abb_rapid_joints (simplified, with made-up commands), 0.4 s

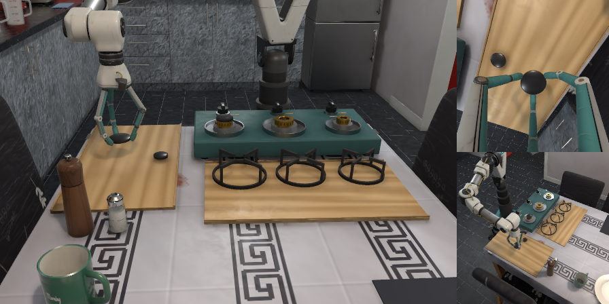R joints 76 87 -83 73 -88 79 -86, 438 -648 77, 0 0 -100, -31 -95 0, 53, tips 0 -32 199, 29 17 199, -28 17 199. Torso joints 320. Base. Camera 1538 -695 549, -86 28 -44, 31 95 1
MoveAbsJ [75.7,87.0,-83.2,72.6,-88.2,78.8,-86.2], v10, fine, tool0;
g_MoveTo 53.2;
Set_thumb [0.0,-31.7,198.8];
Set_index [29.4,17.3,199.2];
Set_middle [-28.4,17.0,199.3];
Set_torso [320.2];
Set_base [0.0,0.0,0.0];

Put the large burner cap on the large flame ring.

MoveAbsJ [77.8,83.5,-78.7,88.9,-91.9,85.4,-66.8], v300, fine, tool0;
g_MoveTo 38.7;
Set_thumb [0.0,-19.0,195.9];
Set_index [12.1,7.2,194.5];
Set_middle [-10.8,5.8,193.9];
Set_base [0.0,-0.1,0.0];
